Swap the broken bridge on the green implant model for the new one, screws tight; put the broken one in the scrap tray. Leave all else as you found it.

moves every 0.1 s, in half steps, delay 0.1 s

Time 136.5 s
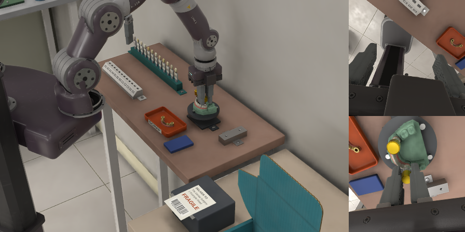C535 R515739614500600501592500540025e478627590 L443702651499600500587500451094e387611625

hold
R496494498
R496480498
R494462499500496500540
R487444494500482500540
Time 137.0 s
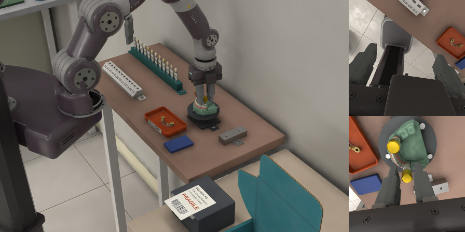C535 R515738614500600500592500539025e478626590 L443702651499600500587500451094e387611625

R474434486500464500540
R452442469500442500529
R433456458500428500500
R428466454500422500500
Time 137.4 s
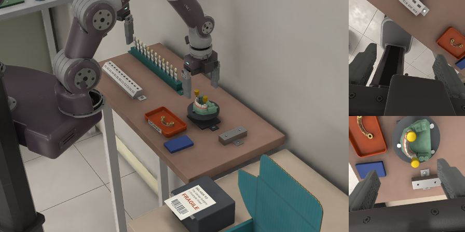C535 R510726611500600501580499560094e470617585 L443702651499600500587500451094e387611625

R435472458498424501500
R453482471498438501500
R469488482498456501500
R485494491498476501500
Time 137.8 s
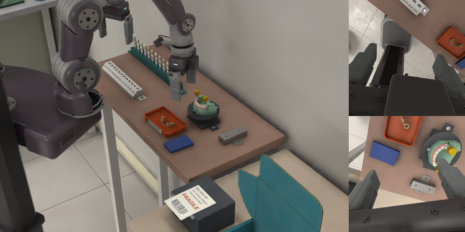C535 R497721603501600500539499592094e460609579 L443702650499600500587500451094e388611625

hold
hold
hold
hold
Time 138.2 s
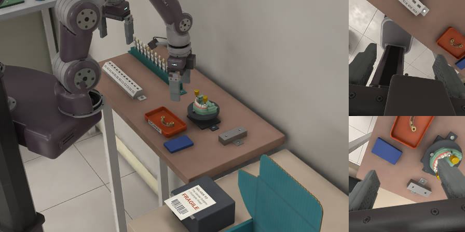C535 R496720602500600500529500596094e459608578 L443702651499600500587500451094e388611625

hold
hold
hold
hold
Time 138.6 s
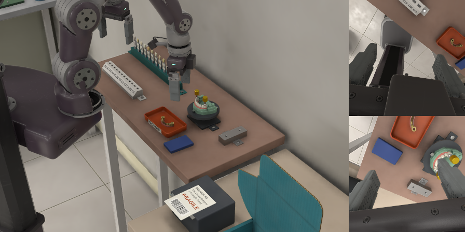C535 R495720601500600500530500596094e459608578 L443702651499600500587500451094e387611625

hold
hold
hold
hold
